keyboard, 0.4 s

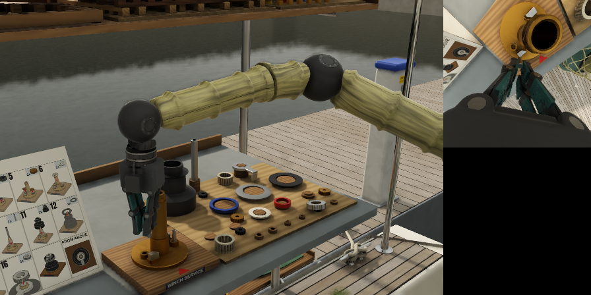R -158 541 997, 1 100 -1, 96 -1 -28, 9. Camera 684, 0 34 94, 100 -1 0

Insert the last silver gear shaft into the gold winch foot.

> a15 f33 w11 x3
